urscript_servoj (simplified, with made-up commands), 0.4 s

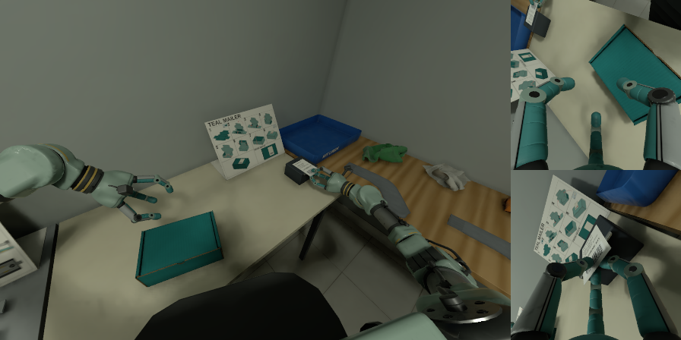R joints 17 48 -12 70 138 -35 105, 627 -450 872, 91 38 -18, -17 -7 -98, 11, tips 0 -13 147, 12 7 147, -11 7 147. L joints 80 57 -73 109 128 -78 62, 488 170 1021, 12 -60 -79, -97 8 -21, 71, tips 0 43 147, 38 -22 147, -38 -21 147. Torso joints 370. Base. Camera 107 -22 1414, 74 -19 -65, -25 -97 0
right: servoj([0.2933, 0.8378, -0.2177, 1.2172, 2.4119, -0.6028, 1.8293])
right: rq_move(236)
right: set_thumb([0.000, -0.013, 0.147])
right: set_index([0.012, 0.007, 0.147])
right: set_middle([-0.011, 0.007, 0.147])
left: servoj([1.3982, 0.9951, -1.2776, 1.9079, 2.2299, -1.3658, 1.0868])
left: rq_move(127)
left: set_thumb([0.000, 0.043, 0.147])
left: set_index([0.038, -0.022, 0.147])
left: set_middle([-0.038, -0.021, 0.147])
set_torso([0.370])
set_base([0.000, 0.000, 0.0000])

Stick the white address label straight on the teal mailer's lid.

right: servoj([0.2939, 0.8373, -0.2178, 1.2161, 2.4120, -0.6034, 1.8292])
right: rq_move(255)
right: set_thumb([0.000, -0.009, 0.147])
right: set_index([0.005, 0.003, 0.146])
right: set_middle([-0.005, 0.003, 0.146])
left: rq_move(128)
left: set_index([0.038, -0.021, 0.147])
set_base([0.000, 0.000, -0.0003])
